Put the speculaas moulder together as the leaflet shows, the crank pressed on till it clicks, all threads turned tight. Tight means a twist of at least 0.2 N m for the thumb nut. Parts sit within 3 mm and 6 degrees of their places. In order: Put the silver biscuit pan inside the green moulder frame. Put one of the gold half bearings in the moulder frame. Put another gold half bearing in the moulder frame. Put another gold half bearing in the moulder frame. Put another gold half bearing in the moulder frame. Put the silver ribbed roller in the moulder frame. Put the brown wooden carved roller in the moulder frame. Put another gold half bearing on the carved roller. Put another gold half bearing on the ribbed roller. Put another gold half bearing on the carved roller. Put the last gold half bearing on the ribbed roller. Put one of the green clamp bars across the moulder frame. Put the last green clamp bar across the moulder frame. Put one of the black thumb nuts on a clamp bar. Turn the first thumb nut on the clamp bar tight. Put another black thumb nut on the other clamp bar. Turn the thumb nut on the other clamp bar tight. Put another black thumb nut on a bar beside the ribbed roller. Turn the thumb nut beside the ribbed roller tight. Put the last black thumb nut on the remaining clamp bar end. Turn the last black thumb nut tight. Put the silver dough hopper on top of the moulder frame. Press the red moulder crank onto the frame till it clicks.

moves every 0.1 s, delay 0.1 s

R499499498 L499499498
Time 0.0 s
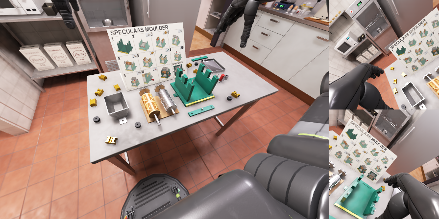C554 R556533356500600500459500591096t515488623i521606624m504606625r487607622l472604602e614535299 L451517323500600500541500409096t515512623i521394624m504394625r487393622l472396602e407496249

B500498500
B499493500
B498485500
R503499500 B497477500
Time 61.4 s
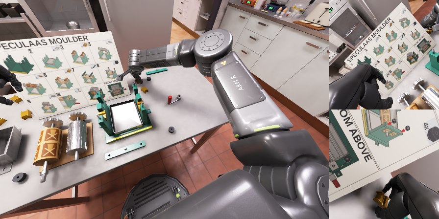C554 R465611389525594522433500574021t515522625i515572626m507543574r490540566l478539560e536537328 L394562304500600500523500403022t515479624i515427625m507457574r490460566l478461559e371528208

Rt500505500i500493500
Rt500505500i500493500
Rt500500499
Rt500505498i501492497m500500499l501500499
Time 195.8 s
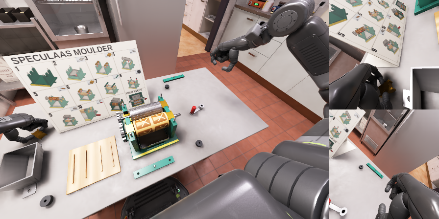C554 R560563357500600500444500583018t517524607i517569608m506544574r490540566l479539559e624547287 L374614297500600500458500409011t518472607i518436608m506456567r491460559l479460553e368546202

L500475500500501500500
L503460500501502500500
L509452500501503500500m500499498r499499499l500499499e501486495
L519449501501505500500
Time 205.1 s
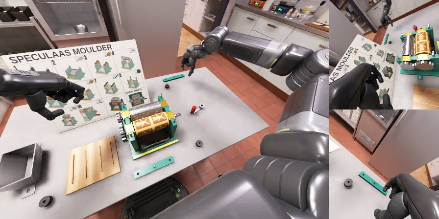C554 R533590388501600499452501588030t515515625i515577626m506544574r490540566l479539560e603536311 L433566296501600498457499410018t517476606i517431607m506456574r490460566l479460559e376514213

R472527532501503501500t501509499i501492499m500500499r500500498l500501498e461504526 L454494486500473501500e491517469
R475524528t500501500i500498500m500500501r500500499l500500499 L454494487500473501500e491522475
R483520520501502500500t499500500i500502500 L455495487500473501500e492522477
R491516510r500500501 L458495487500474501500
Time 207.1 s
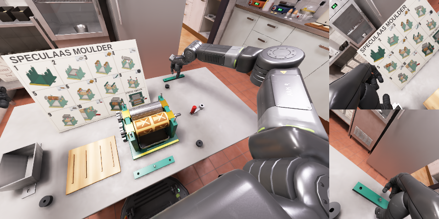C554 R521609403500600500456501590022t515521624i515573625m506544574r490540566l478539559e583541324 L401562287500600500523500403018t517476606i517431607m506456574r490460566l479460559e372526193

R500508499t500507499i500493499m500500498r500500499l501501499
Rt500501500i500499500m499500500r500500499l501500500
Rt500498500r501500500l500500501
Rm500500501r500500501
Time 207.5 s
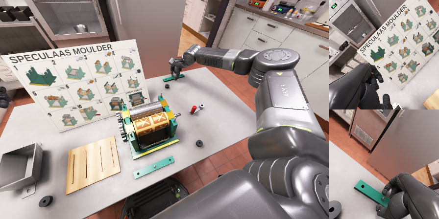C554 R521612403500600500456500590017t515525624i516570625m506543574r490540565l479539559e582543325 L401562287500600500523500403018t517476606i517431607m506456574r490460566l479460559e372526192

hold
Rt500504500i499496500
hold
Ri500496500
Rt500503500i500495500
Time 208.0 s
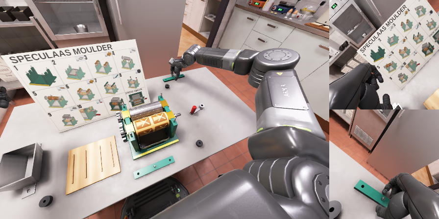C554 R521612403500600500456500590017t515525624i515569625m506543574r490540566l478539560e582543325 L401562287500600500523500403018t517476606i517431607m506456574r490460566l479460559e372526192

Rt500503500
Ri500495500
Rt500503500i501495500
R501499499t500499500i500499500
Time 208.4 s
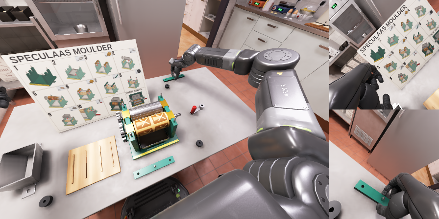C554 R521612403500600500456500590011t515528624i515565626m506543574r490540566l478539560e582543325 L401562287500600500523500403018t517476606i517431607m506456574r490460566l479460559e372526192

Rt500506499i501493498m500500499r500500499l501500499
Rt501513497i502487496m500500497r500500497l501500497
Rt501517495i502484494
Rm500500497r500500497l501500497
Rt501517495i502483494m500500497r500500497l501500497
Rt501516495i503483495m500500497r500500497
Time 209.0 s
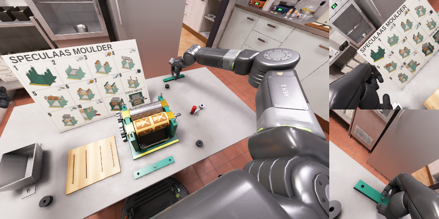C554 R521612403500600500456500590009t515530624i515563625m506543571r490540563l479539557e583543325 L401562287500600500523500403018t517476606i517431607m506456574r490460566l479460559e372526192

Rm500500497r500500497l500500498
Rm500500497r500500497l500500498
hold
R500497499m500500497r500501498l500501498
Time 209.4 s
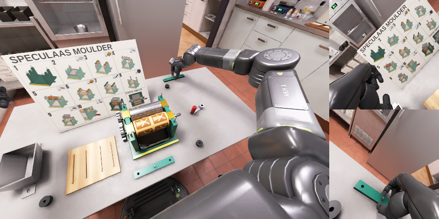C554 R521612403500600500456500590009t515530624i516563625m507544567r490540559l479539554e583543325 L401562287500600500523500403018t517476606i517431607m506456574r490460566l479460559e372526192

R500488499
R499476497500499501500
R495463489501495501500t502516495m500501498r499501499l500501499e508485495
R490458478500491500500e511481492
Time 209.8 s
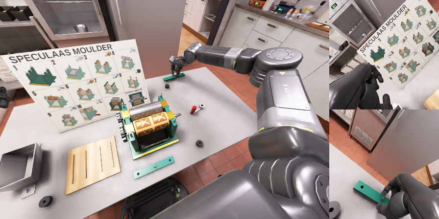C554 R521608403500600500456500590009t515530624i516563626m507544564r490541558l479540552e583542324 L401562287500600500523500403018t517476606i517431607m506456574r490460566l479460559e372526192

R484462466500486500500
R479470456500482500500r500501499l500501499 L500499499
R476476451500480500500
R476477450500479500500
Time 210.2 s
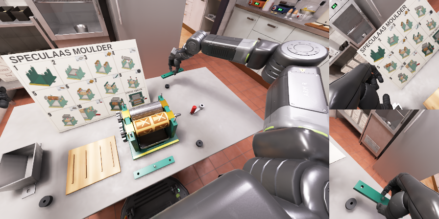C554 R515594391500600500440500580010t516530624i516563626m507545563r490541557l478541551e589536321 L401562287500600500523500403018t517476606i517431607m506456574r490460566l479460559e372526192

R477478450499479500500e509493494
R477478450499479500500e504493495
R476478450499479500500e501492497
R476478450499480500500e501494498
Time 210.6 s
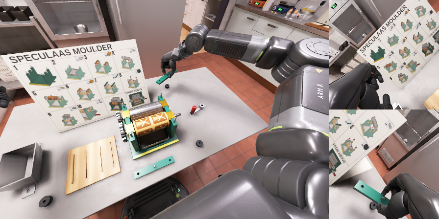C554 R506586371500600500420500560010t516530624i516563626m507545563r490542556l478542551e593533318 L401562287500600500523500403018t517476606i517431607m506456574r490460566l479460559e372526193

R476478450500479500500e496492500
R477478451500479500500e495492501
R476478450499479500500e493491502
R476478450499480500500e489491504
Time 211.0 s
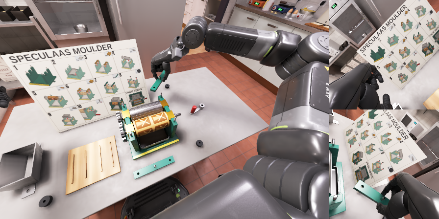C554 R497578351500600501406500535010t516530624i516563626m507545563r490542556l478542551e593530317 L401562287500600500523500403018t517476606i517431607m506456574r490460566l479460559e372526193

R477479451499480500500e486491505
R477478451499480501500e484489505
R477478450499479501500
R477477451500480500500
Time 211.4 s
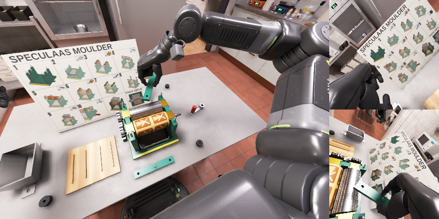C554 R487569332500600500400500507010t516530624i516563626m507545563r490542556l478542551e588526319 L401562287500600500523500403018t517476606i517431607m506456574r490460566l479460559e372526193

R478479451500480500500
R477479451500479500500e472488507
R478485454499479500500e470490507
R481493458499481500500e471494507
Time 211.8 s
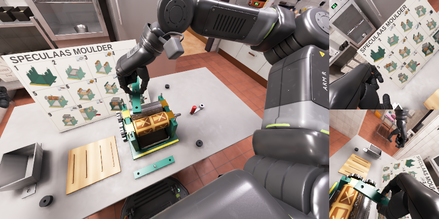C554 R478561312500600501402500478010t516530624i516563626m507545563r490542556l478542551e578521322 L401562287500600500523500403018t517476606i517431607m506456574r490460566l479460559e372526193

R487509469499487500500e479500506
R494523483e489506505
R499527494e497511505
R501522498e499508503
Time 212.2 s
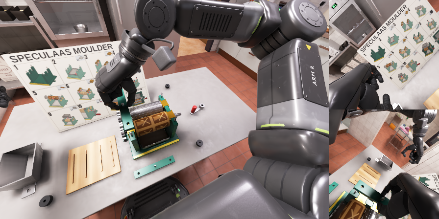C554 R472564299501600500408501460010t516530624i516563626m507545563r490542556l478542551e569520324 L401562287500600500523500403018t517476606i517431607m506456574r490460566l479460559e372526193

R501513499
hold
hold
hold
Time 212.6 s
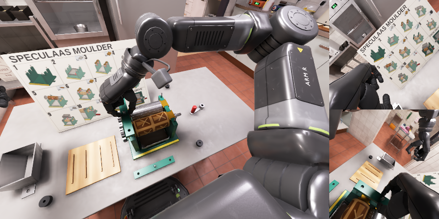C554 R472571298500600500408500461010t516530624i516563626m507545563r490542556l478542551e569523325 L401562287500600500523500403018t517476606i517431607m506456574r490460566l479460559e372526193

R502498500
R502499500
R502501500
R502502500
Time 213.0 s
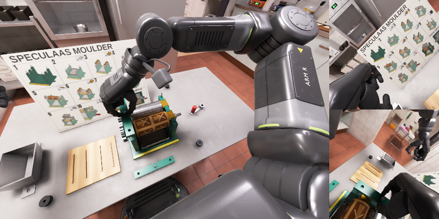C554 R472571299500600500408500461010t516530624i516563626m507545563r490542556l478542551e569523325 L401562287500600500523500403018t517476606i517431607m506456574r490460566l479460559e372526193

hold
hold
hold
Rt503516495r500501500
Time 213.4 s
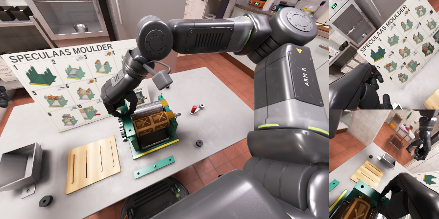C554 R472572299501600500408500461010t516530624i516563626m507545563r490542556l478542551e569523325 L401562287500600500523500403018t517476606i517431607m506456574r490460566l479460559e372526193

hold
R502498500
hold
hold
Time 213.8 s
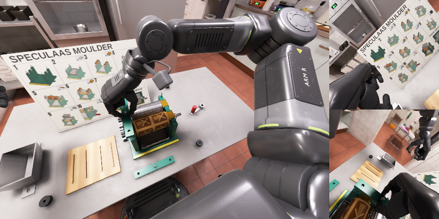C554 R472571299500600500408500461010t517529624i516563626m507545563r490543556l478542550e570523325 L401562287500600500523500403018t517476606i517431607m506456574r490460566l479460559e372526193

R502499499500500499500
hold
R501498499
R501498499500499501500
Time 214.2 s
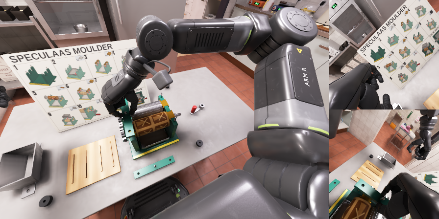C554 R472572299501600500408501461010t517529624i516563626m507545563r490543556l478542550e569523325 L401562287500600500523500403018t517476606i517431607m506456574r490460566l479460559e372526193

R500498499500498501500
R500498499500497501500
R500498499500497501500t500516495
R501498499500497501500
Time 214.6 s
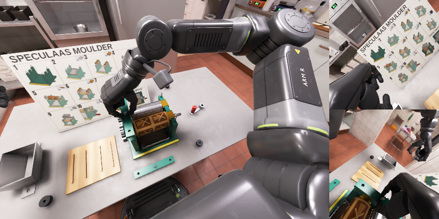C554 R472572299500600500409500458010t517529624i516563626m507545563r490543556l478542550e569524325 L401562287500600500523500403018t517476606i517431607m506456574r490460566l479460559e372526193

R501498500
R501498500
hold
hold
R501498499500502500500
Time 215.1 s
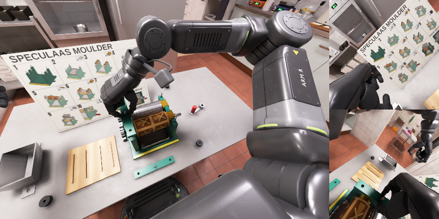C554 R472571299500600500410500456010t516530624i516563626m507545563r490543556l478542550e569525325 L401562287500600500523500403018t517476606i517431607m506456574r490460566l479460559e372526193

R501499499500503500500
hold
R501498499
hold
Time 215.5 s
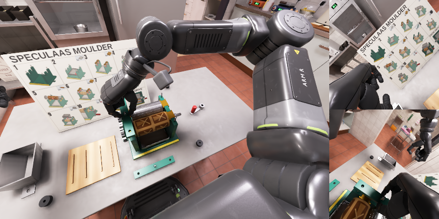C554 R472572299500600500409500458010t516530624i516563626m507545563r490543556l478542550e569524325 L401562287500600500523500403018t517476606i517431607m506456574r490460566l479460559e372526193

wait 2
R501499499
R502501500
R502503500500500499500
R501504500
R501504499
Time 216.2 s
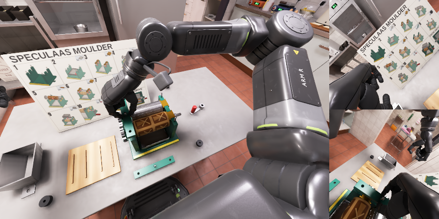C554 R472573299501600500409500458010t516530624i516563626m507545563r490543556l478542550e569525325 L401562287500600500523500403018t517476606i517431607m506456574r490460566l479460559e372526193

R501504499
R502504499
R501504499
R501504500
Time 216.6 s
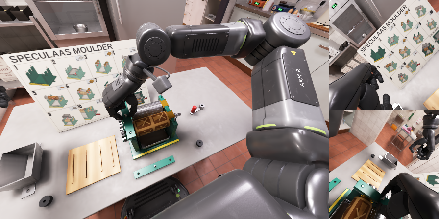C554 R472575299501600500409501458010t516530624i516563626m507545563r490543556l478542550e569525326 L401562287500600500523500403018t517476606i517431607m506456574r490460566l479460559e372526193

R501504500
R501504499
R501504499
R501504499
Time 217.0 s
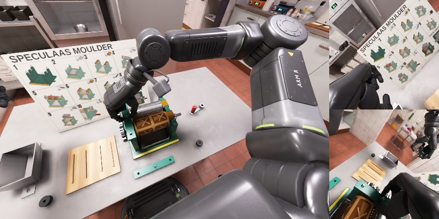C554 R472577299501600500409501458010t516530624i516563626m507545563r490543556l478542550e569527326 L401562287500600500523500403018t517476606i517431607m506456574r490460566l479460559e372526193

R502504499
R502503499
hold
hold
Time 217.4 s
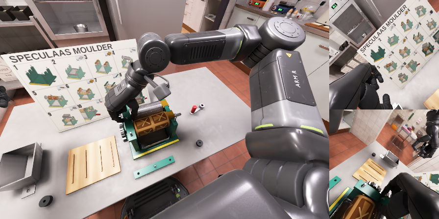C554 R472579299501600500409500458010t516530624i516563626m507545563r490543556l478542550e569527326 L401562287500600500523500403018t517476606i517431607m506456574r490460566l479460559e372526193

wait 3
R501498500
hold
hold
R501499499
hold
Rt500508498i501491497
Rt501500500i500500501
Rt500499500i500501500
Rt500499500i500501500
Rt500498500i500502499
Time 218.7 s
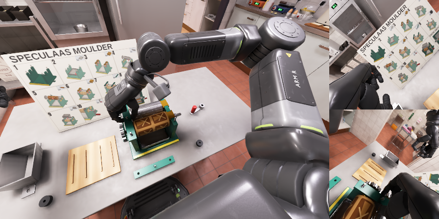C554 R472579299501600500409501458012t516528624i516565626m507545563r490543556l478542550e569527326 L401562287500600500523500403018t517476606i517431607m506456574r490460566l479460559e372526193

Rt500498500i500503500
Rt500496500i500505500m500499504r500499502l500499503
Rt500497500m500498507r500498506
Rt499499500m500498507r500499505l501498506
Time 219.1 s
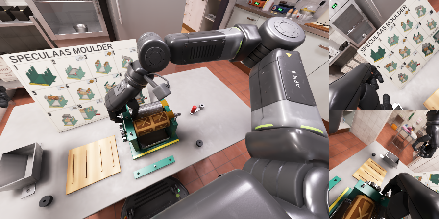C554 R472579299501600500409501458017t516525624i516569626m507544565r490542557l478541552e569527326 L401562287500600500523500403018t517476606i517431607m506456574r490460566l479460559e372526193

Rt499500500m500500506l500499503
R501495500m500501505r500500502
R501486500r500500502l500500502
R501479500r500500502
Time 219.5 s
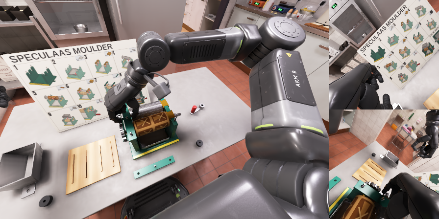C554 R472578299501600500409501458018t515524624i516570626m507543573r490541562l478540556e569527326 L401562287500600500523500403018t517476606i517431607m506456574r490460566l479460559e372526193

R501478499r500500502
R501484499r500500502l501500502
R501491499
Rr500499501
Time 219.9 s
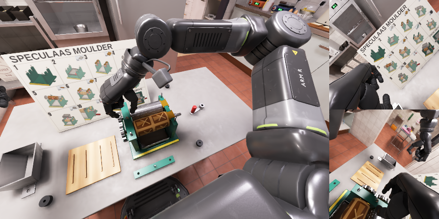C554 R472571299501600500409501458018t515524624i516570626m507543574r490541565l479540559e569525326 L401562287500600500523500403018t517476606i517431607m506456574r490460566l479460559e372526193

Rr500499501l500499501
hold
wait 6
R502488499
R502477499e501489496
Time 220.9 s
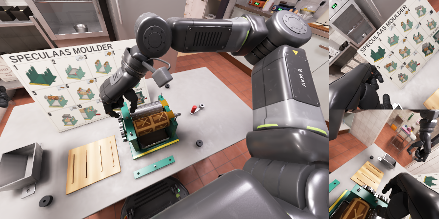C554 R472571299501600500409501458018t515524624i516570626m507543574r490540566l478539560e569525326 L401562287500600500523500403018t517476606i517431607m506456574r490460566l479460559e372526193

R501473500
R501478500
R501486500
R501494499
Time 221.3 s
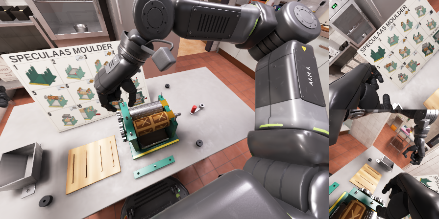C554 R472562299501600500409501458018t515524624i516570626m507543574r490540566l478539560e569521324 L401562287500600500523500403018t517476606i517431607m506456574r490460566l479460559e372526193

hold
hold
hold
B498497500
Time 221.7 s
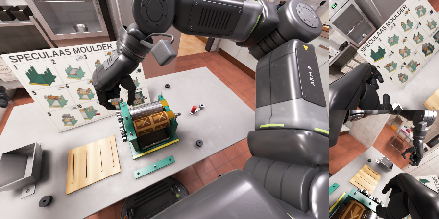C554 R472560299501600500409501458018t515524624i516570626m507543574r490540566l478539560e568520324 L401562287500600500523500403018t517476606i517431607m506456574r490460566l479460559e372526193

B493489500
B485477500
B477466500
B471458500
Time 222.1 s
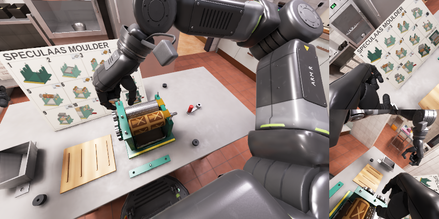C554 R473561298501600500409501458018t515524624i516570626m507543574r490540566l478539560e569520324 L402562287501600500523500403018t517476606i517431607m506456574r490460566l479460559e372526193

B468452500
B468451500
B469452500
B473459500
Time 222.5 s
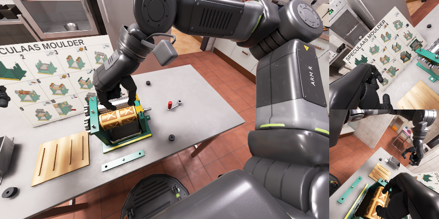C554 R472560299501600500409500458018t515524624i516570626m507543574r490540566l478539560e565520325 L401562287500600500523500403018t517476606i517431607m506456574r490460566l479460559e369526194

B477466500
B484477500
B492488500
hold
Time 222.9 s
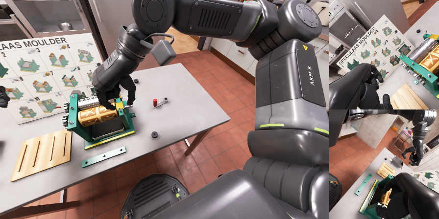C554 R471560299500600500409500458018t515524624i516570626m507543574r490540566l478539560e566521325 L401561287500600500523500403018t517476606i517431607m506456574r490460566l479460559e370526193

hold
hold
hold
hold
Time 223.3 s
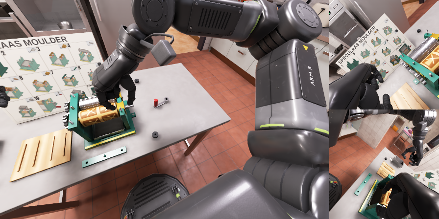C554 R472561299501600500409501458018t515524624i516570626m507543574r490540566l478539560e569520324 L401562287500600500523500403018t517476606i517431607m506456574r490460566l479460559e373526193

hold
hold
hold
R497506496500507500500t500496500i499503500 L500489499
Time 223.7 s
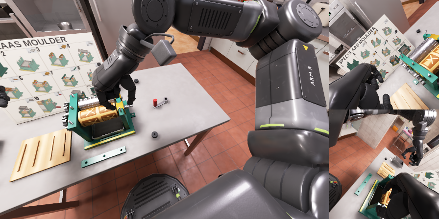C554 R472560299501600500409501458018t515524624i516570626m507543574r490540566l478539560e568520324 L401562287500600500523500403018t517476606i517431607m506456574r490460566l479460559e372526193

R494512492500515500500t500494500i499505500 L497480500
R490519487501523500500t500495500 L482482502e498506500
R487522486501527500500 L466493505e497511498
R485525485500529500500 L453503506
